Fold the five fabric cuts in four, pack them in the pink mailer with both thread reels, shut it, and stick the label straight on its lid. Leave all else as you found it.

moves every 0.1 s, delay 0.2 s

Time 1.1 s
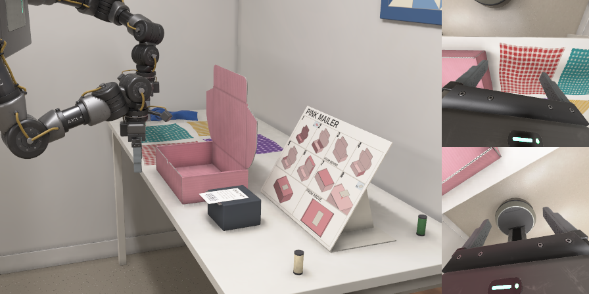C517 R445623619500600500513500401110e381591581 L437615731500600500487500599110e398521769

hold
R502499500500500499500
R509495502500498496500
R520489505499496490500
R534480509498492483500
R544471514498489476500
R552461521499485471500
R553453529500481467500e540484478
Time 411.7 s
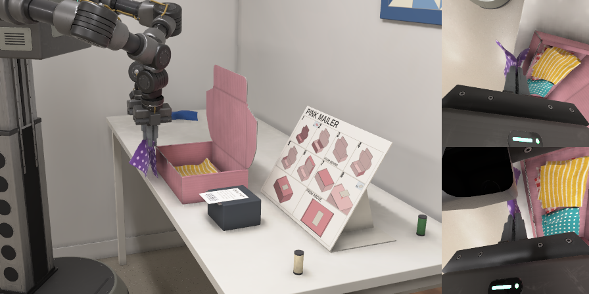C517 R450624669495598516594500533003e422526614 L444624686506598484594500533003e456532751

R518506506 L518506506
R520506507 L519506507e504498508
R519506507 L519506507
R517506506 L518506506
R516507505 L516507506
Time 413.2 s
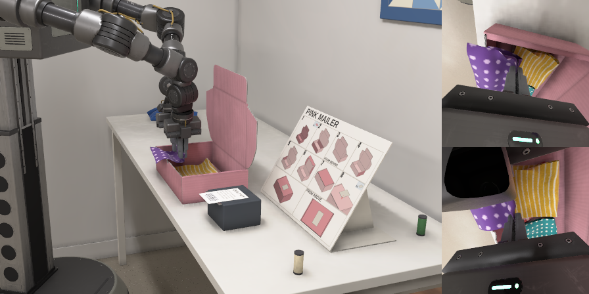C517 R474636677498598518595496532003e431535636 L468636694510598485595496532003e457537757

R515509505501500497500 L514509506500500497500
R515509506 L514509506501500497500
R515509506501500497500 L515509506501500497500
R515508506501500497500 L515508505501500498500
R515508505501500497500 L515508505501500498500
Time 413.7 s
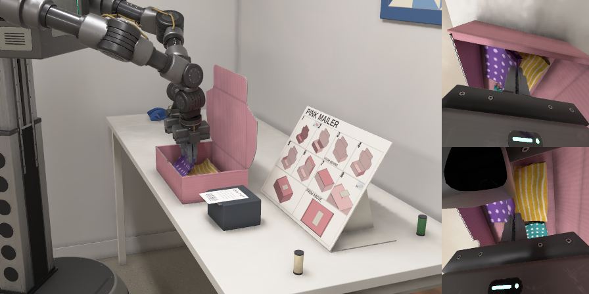C517 R481641679502598519594492533003e432539644 L475641697514598486594491533003e456539757

R514508504500500497500 L514507505501500497500
R513507504500500497500 L513507505501500497500
R511505504501500497500 L511505504501500497500
R509503504501500497500 L509504503501500497500
R507503502501500496500 L507502502501500496500
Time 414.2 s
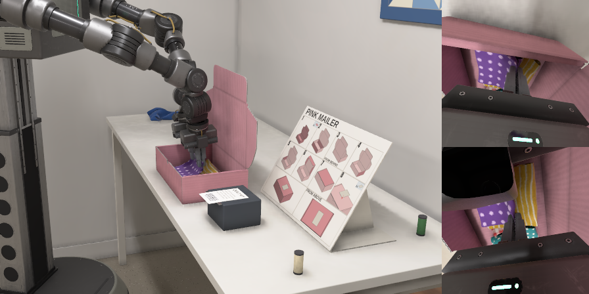C517 R488644682506598521594487533003e432543652 L482644699517598488594487533003e455542756

R506502502501501496500 L505502502501500496500
R504501501501501496500 L504501502501500496500e500497497
R503500502501500497500 L503501501501501497500
R502500501501500498500 L502500500501501498500
R501501500501500498500 L501500500501500498500
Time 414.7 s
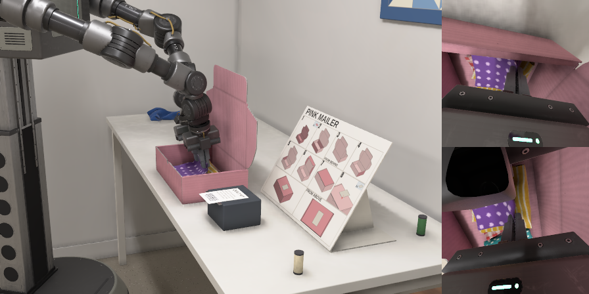C517 R491645683512597522593481532003e431544651 L485645700523597490593481532003e455542755

R501501500
hold
hold
L500500501
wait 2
R500499500500500500523 L500500500500500500524
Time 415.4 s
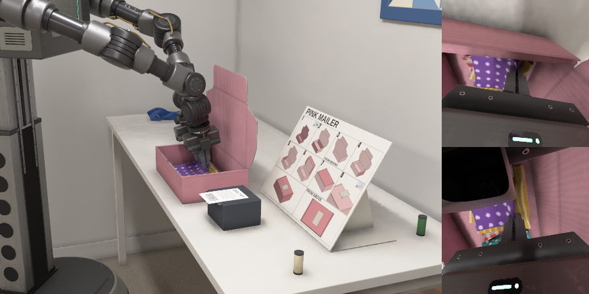C517 R491646683514596523592479532003e431545650 L485646700525596490592479532003e455542755

hold
hold
hold
hold
hold
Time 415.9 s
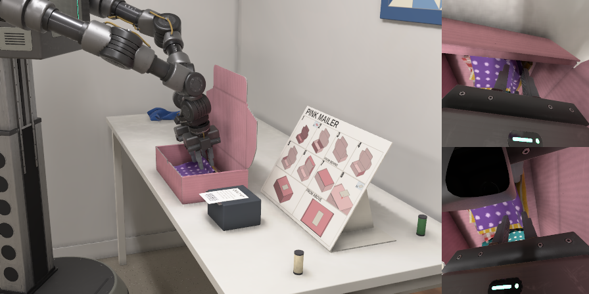C517 R491645683514596523592479532026e431545650 L485646700525596490592479532027e454542755

hold
R500500500 L501500500500500499500
R502500501501499499500 L502500501501500498500
R504500502501499497500 L504499502501500497500
R507499502502500495500 L507499503502500495500
R507498502502501494500 L508498503502500495500
R505496502 L506496502501501496500
R502488500501500498500 L502488501
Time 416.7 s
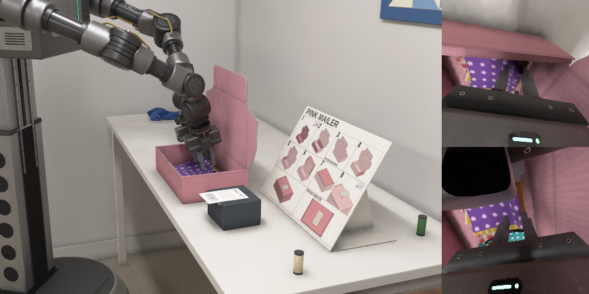C517 R494645684520595525591472531026e431545647 L488645701531595493591472531027e454542754

R499479499e504481485 L498479501
R496474497500500501500e503477482 L495474500500500501500
R493473496499500502500 L492474499500500502500
R490475494499501503500 L489476498500500503500
R487477494498501503500 L486477498499500504500
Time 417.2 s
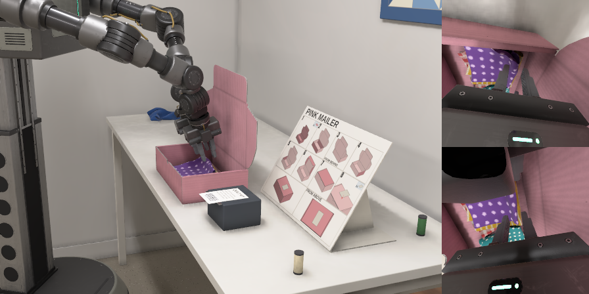C517 R493636683520595525591473531026e431538640 L486636701531595492591472531027e458535756

R483480493498501504500 L483479497499501504500
R481481494498501505500 L481481498499501505500
R479483492498502505500 L479484498500502505500e503486502
R479485492498502505500 L479486498500502505500
R478488492498502505500 L478488498500502505500
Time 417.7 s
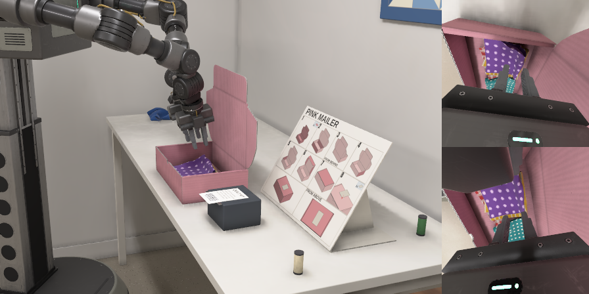C517 R484625679514597522593479530026e430529632 L478626700524597490593479530027e460528759

R478490493498503504500 L478490500500502505500
R477492495497504504500 L477491503500503505500
R476493497497504504500 L477492506500504505500
R476494498498504504500 L477494508500504505500
R476495498498504504500 L478495507500504504500
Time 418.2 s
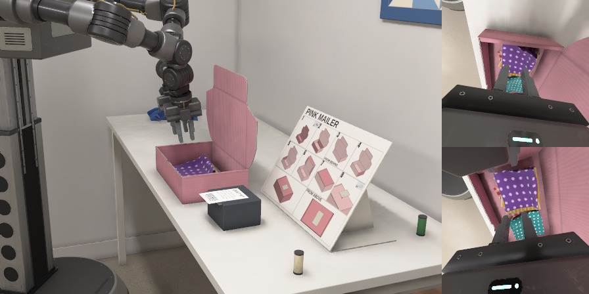C517 R472620676508598516596488525026e428525626 L466620701515598489596488524027e462524762

R479497499498503503500 L481497506501504503500
R483498499498503503500 L484499505501503503500e501496502
R488499499 L489500504501502503500
R492499500 L493500503
R495500500500501501500 L496500502500501501500
